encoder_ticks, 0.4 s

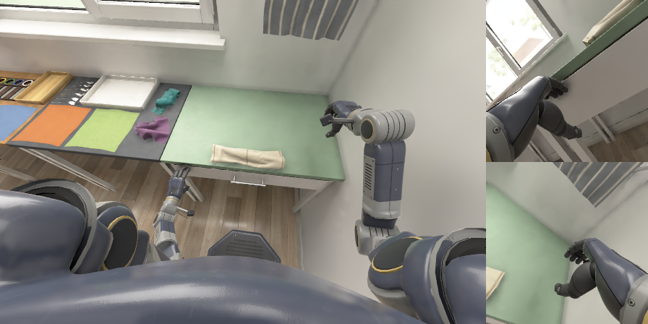R joints 49 35 -48 115 20 -84 15, 526 -243 1068, 26 0 -97, 97 0 26, 60, tips 15 9 124, 21 84 125, 4 84 125, -12 84 122, -27 87 109. L joints 12 -9 31 53 124 -55 -140, 407 337 716, 71 0 -70, -70 0 -71, 84, tips 14 3 124, 21 -96 125, 4 -97 125, -13 -97 122, -28 -97 106. Torso joints 651. Base. Head 7 60. Camera 98 8 1495, 49 6 -87, 12 -99 0
2602,2448,1503,3360,2279,1089,2216,60,15,9,124,21,84,125,4,84,125,-12,84,122,-27,87,109,2185,1949,2397,2650,3458,1426,453,84,14,3,124,21,-96,125,4,-97,125,-13,-97,122,-28,-97,106,651,0,0,2048,2126,2732

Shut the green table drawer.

2601,2449,1503,3357,2279,1090,2217,60,15,9,124,21,85,125,4,85,125,-12,85,122,-27,87,109,2184,1960,2394,2644,3454,1434,453,86,14,3,124,21,-100,125,4,-97,126,-12,-97,122,-28,-97,106,651,0,0,2048,2125,2732
